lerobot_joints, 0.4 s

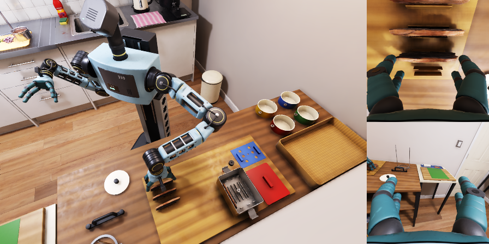R joints -20 4 75 144 -72 89 -143, 307 -352 1091, 86 50 -14, 52 -83 19, 112, tips 19 -66 131, 19 66 131, -19 66 131, -19 -66 131. L joints 38 73 -48 116 -106 88 -8, 405 326 864, 0 0 -100, 70 -72 0, 112, tips 19 66 130, 19 -67 129, -19 -58 131, -19 59 131. Torso joints 682. Base. Camera 646 543 1706, -57 -22 -79, -36 93 -1
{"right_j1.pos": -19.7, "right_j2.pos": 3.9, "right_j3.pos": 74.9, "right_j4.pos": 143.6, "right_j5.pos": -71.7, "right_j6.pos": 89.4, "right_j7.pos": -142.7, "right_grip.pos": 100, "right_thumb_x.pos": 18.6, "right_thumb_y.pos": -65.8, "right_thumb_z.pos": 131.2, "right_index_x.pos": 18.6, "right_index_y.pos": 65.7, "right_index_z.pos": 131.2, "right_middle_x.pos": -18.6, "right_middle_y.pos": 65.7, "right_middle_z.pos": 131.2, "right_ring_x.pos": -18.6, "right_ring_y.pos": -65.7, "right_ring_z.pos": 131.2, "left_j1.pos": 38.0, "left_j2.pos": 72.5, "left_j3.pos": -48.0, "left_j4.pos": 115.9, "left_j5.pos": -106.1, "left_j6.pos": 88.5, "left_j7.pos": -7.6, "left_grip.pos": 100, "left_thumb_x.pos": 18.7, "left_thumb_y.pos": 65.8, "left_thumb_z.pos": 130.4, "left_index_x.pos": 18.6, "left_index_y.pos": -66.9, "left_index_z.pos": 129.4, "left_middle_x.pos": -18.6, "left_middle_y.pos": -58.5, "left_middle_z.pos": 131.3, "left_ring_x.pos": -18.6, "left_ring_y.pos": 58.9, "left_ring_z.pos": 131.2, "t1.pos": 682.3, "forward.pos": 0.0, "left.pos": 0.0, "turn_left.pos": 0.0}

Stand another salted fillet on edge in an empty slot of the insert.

{"right_j1.pos": -19.7, "right_j2.pos": 3.9, "right_j3.pos": 74.9, "right_j4.pos": 143.6, "right_j5.pos": -71.6, "right_j6.pos": 89.4, "right_j7.pos": -142.7, "right_grip.pos": 100, "right_thumb_x.pos": 18.6, "right_thumb_y.pos": -65.8, "right_thumb_z.pos": 131.2, "right_index_x.pos": 18.6, "right_index_y.pos": 65.7, "right_index_z.pos": 131.2, "right_middle_x.pos": -18.6, "right_middle_y.pos": 65.7, "right_middle_z.pos": 131.2, "right_ring_x.pos": -18.6, "right_ring_y.pos": -65.7, "right_ring_z.pos": 131.2, "left_j1.pos": 39.1, "left_j2.pos": 73.1, "left_j3.pos": -47.1, "left_j4.pos": 116.7, "left_j5.pos": -104.7, "left_j6.pos": 90.0, "left_j7.pos": -7.4, "left_grip.pos": 87, "left_thumb_x.pos": 18.7, "left_thumb_y.pos": 52.9, "left_thumb_z.pos": 133.4, "left_index_x.pos": 18.6, "left_index_y.pos": -46.9, "left_index_z.pos": 134.4, "left_middle_x.pos": -18.6, "left_middle_y.pos": -43.5, "left_middle_z.pos": 134.3, "left_ring_x.pos": -18.6, "left_ring_y.pos": 43.9, "left_ring_z.pos": 134.2, "t1.pos": 682.3, "forward.pos": -0.1, "left.pos": 0.0, "turn_left.pos": 0.0}
